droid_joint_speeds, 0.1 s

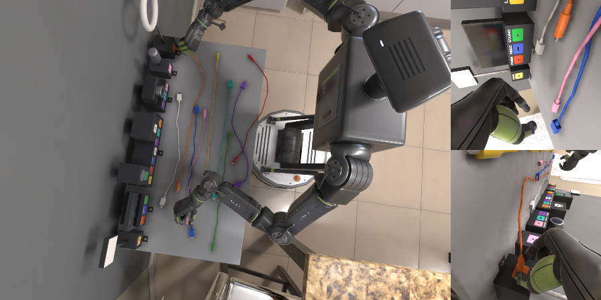R joints 68 45 -99 58 -6 32 10, 653 -263 48, 82 11 -56, -14 99 -1, 9, tips 15 29 125, 15 64 126, 6 43 72, -10 41 66, -21 39 59. L joints 22 41 -31 95 -17 -85 17, 502 462 65, -11 81 -58, -99 -16 -2, 8, tips 15 -30 124, 15 -63 125, 6 -44 74, -10 -40 66, -21 -39 59. Torso joints 446. Base. Camera 373 306 1131, 2 -14 -99, -99 -14 1

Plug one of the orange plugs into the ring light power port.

[0.00, 0.01, 0.00, 0.01, 0.00, 0.00, 0.00, 0.92, 0.000, 0.000, 0.000, 0.000, 0.000, 0.000, -0.004, 0.009, 0.011, 0.000, 0.000, 0.000, 0.000, 0.000, 0.000, 0.00, 0.00, 0.00, 0.01, 0.00, 0.00, 0.00, 0.92, 0.000, 0.000, 0.000, 0.000, 0.000, 0.000, 0.000, 0.000, 0.000, 0.000, 0.000, 0.000, 0.000, 0.000, 0.000, 0.000, 0.000, 0.000, 0.00]
